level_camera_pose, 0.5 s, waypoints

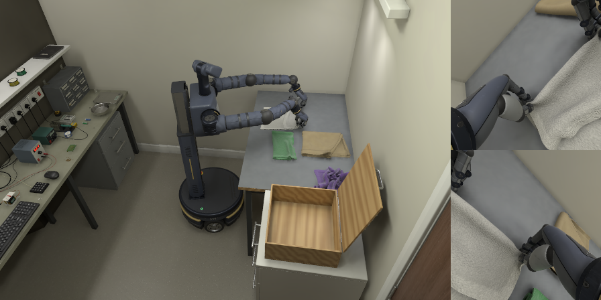R 432 1485 1889, -17 99 3, 99 17 3, 0, tips 15 35 124, 21 51 126, 2 48 126, -12 47 121, -27 48 109. L 466 1485 2110, -17 98 3, -91 -17 38, 0, tips 17 -36 124, 22 -50 126, 8 -51 125, -12 -47 122, -27 -49 109. Base. Camera 1517, -4 67 74, 100 7 0
R608871722483599503599517503000t500500500i500500500m500500500r500500500l500500500 L617871777483598503409483538000t500500500i500500500m500500500r500500500l500500500 B500500500

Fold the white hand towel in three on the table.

R606868723484599503599516503000t505539480i497476488m503489493 L614868778484599503409484538000t503463480i496523488m497511493
